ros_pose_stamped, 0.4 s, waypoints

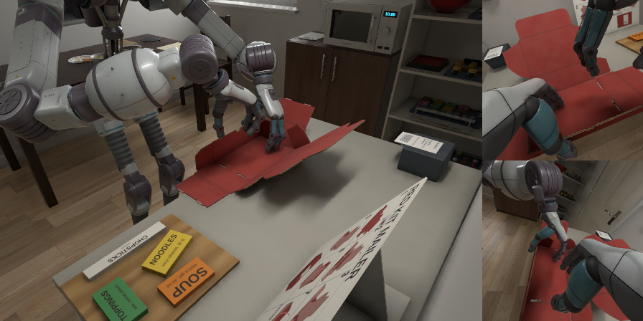R 674 -67 134, -13 -1 -99, 38 92 -6, 62, tips 22 17 153, 30 99 155, 6 99 154. L 641 73 40, -22 -30 -93, -97 1 23, 91, tips 21 -2 153, 30 -115 155, 6 -111 155. Base. Camera 1247 -659 565, -57 61 -54, 74 67 -2
right_pose: {position: {x: 0.6742, y: -0.0667, z: 0.1335}, orientation: {x: -0.194, y: -0.979, z: 0.019, w: 0.063}}
right_gripper: {position: 0.0617}
right_thumb: {thumb_x: 0.0217, thumb_y: 0.0169, thumb_z: 0.1534}
right_index: {index_x: 0.0298, index_y: 0.0991, index_z: 0.1550}
right_middle: {middle_x: 0.0056, middle_y: 0.0990, middle_z: 0.1543}
left_pose: {position: {x: 0.6411, y: 0.0728, z: 0.0399}, orientation: {x: 0.704, y: -0.684, z: 0.026, w: 0.189}}
left_gripper: {position: 0.0907}
left_thumb: {thumb_x: 0.0211, thumb_y: -0.0016, thumb_z: 0.1531}
left_index: {index_x: 0.0303, index_y: -0.1146, index_z: 0.1549}
left_middle: {middle_x: 0.0059, middle_y: -0.1108, middle_z: 0.1547}
base: {forward: 0.0000, left: 0.0000, turn_left: 0.000}

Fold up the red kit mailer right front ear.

right_pose: {position: {x: 0.6614, y: -0.1277, z: 0.1419}, orientation: {x: -0.333, y: -0.936, z: -0.023, w: 0.114}}
right_gripper: {position: 0.0618}
right_thumb: {thumb_x: 0.0217, thumb_y: 0.0174, thumb_z: 0.1534}
right_index: {index_x: 0.0299, index_y: 0.0991, index_z: 0.1550}
right_middle: {middle_x: 0.0059, middle_y: 0.0991, middle_z: 0.1546}
left_pose: {position: {x: 0.6404, y: 0.0730, z: 0.0258}, orientation: {x: 0.704, y: -0.679, z: 0.011, w: 0.208}}
left_gripper: {position: 0.0926}
left_thumb: {thumb_x: 0.0206, thumb_y: -0.0074, thumb_z: 0.1538}
left_index: {index_x: 0.0302, index_y: -0.1148, index_z: 0.1549}
left_middle: {middle_x: 0.0029, middle_y: -0.1276, middle_z: 0.1558}
